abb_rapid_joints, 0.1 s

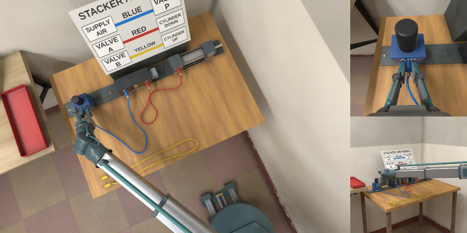R joints -30 83 245 247 -30 -46 44, 1027 479 63, 71 0 -70, 0 -100 0, 15. Torso joints 580. Base. Camera 693 171 1090, 14 -6 -99, -41 -91 0
MoveAbsJ [-30.4,82.9,245.0,246.7,-29.7,-45.7,44.0], vmax, fine, tool0;
g_MoveTo 14.6;
Set_torso [580.0];
Set_base [0.0,0.0,0.0];

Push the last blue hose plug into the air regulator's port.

MoveAbsJ [-30.4,82.9,244.7,246.4,-30.1,-46.2,44.6], vmax, fine, tool0;
g_MoveTo 28.8;
Set_base [-0.1,0.0,0.0];
